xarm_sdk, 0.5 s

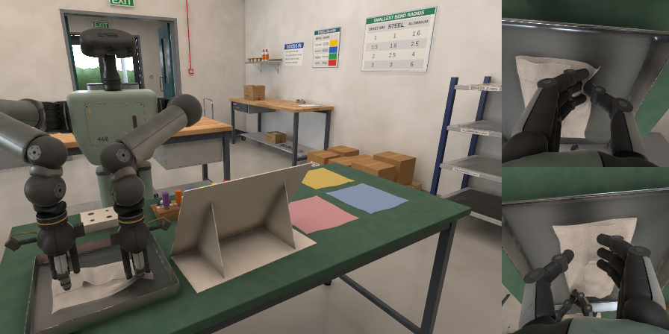R 606 -153 57, -4 0 -100, -99 -14 4, 36, tips 0 -27 145, 23 26 147, 0 26 147, -23 26 147. L 625 12 33, 0 0 -100, 99 13 0, 0, tips 0 6 143, 23 -4 145, 0 -11 147, -23 -4 145. Base. Camera 1372 21 537, -88 36 -30, 38 92 0
right.set_servo_cartesian([606.1, -152.8, 57.3, 177.9, 0.5, -82.0])
right.set_gripper_position(242)
right.move_thumb(0.0, -27.4, 145.1)
right.move_index(23.0, 26.1, 146.9)
right.move_middle(0.0, 26.2, 146.6)
right.move_ring(-23.0, 25.6, 146.7)
left.set_servo_cartesian([624.7, 11.6, 33.2, -179.9, -0.1, 97.4])
left.set_gripper_position(0)
left.move_thumb(0.0, 6.1, 143.5)
left.move_index(23.0, -4.0, 144.9)
left.move_middle(0.0, -10.9, 147.4)
left.move_ring(-23.0, -4.0, 144.6)
base.move(0.0, 0.0, 0.0)

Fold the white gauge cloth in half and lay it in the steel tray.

right.set_servo_cartesian([617.0, -150.8, 31.9, 175.9, 0.5, -82.0])
right.move_thumb(0.0, -27.2, 145.0)
right.move_index(23.0, 26.2, 146.8)
right.move_middle(0.0, 26.3, 146.6)
right.move_ring(-23.0, 26.5, 146.6)
left.set_servo_cartesian([624.8, 11.7, 33.1, -179.9, -0.1, 97.4])
left.move_thumb(0.0, 0.4, 141.1)
left.move_index(23.0, -4.7, 144.9)
left.move_middle(0.0, -4.0, 144.4)
left.move_ring(-23.0, -3.4, 144.3)
